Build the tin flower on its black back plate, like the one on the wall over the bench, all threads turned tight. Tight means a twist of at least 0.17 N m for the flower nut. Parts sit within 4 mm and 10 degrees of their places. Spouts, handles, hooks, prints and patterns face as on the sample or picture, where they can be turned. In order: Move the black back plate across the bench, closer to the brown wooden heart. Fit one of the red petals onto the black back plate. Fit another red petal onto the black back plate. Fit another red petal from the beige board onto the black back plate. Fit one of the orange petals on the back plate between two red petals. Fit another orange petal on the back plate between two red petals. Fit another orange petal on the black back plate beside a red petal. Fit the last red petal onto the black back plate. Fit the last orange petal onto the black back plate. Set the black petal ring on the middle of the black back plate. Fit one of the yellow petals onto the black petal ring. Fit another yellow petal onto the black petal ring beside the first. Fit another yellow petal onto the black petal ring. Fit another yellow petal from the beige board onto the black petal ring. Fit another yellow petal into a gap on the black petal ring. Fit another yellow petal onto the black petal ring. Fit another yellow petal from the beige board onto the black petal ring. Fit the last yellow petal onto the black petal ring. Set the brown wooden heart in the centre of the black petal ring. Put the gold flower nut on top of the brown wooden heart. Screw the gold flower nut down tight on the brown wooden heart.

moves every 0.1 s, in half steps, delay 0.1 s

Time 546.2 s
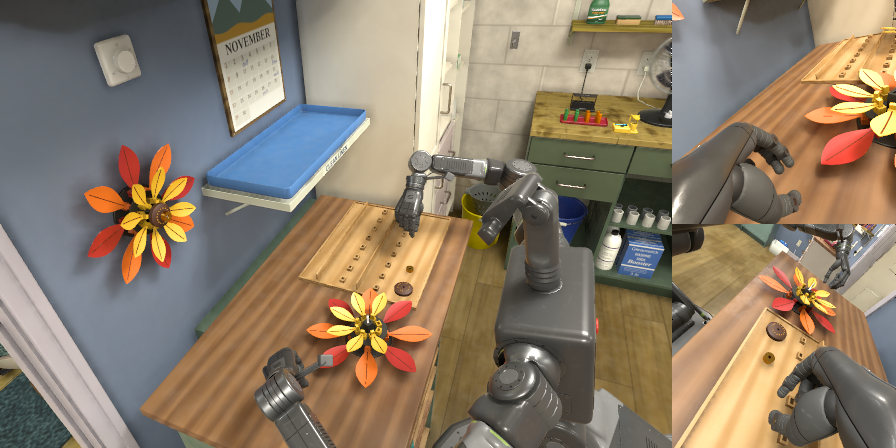C535 R550709538506600497455500411007t515531624i516563626m506544574r490540566l479540559e628671548 L465715408523593530546517413027t515474624i524432626m506433625r490460566l479461560e511699315

R521510612504474492500e438492501
R519512598504480495500e440496500
R515516576504488495500e450498497
R509522548
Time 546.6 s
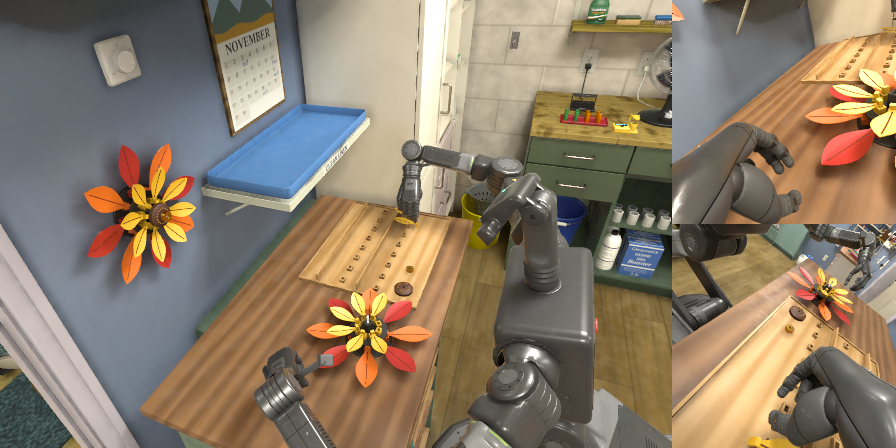C535 R554712562510599499471502404007t515531624i516563626m506544574r490540566l479540559e618669548 L465715408523593530546517413027t515474624i524432626m506433625r490460566l479461560e511699315

R502518523
R502508509
hold
hold
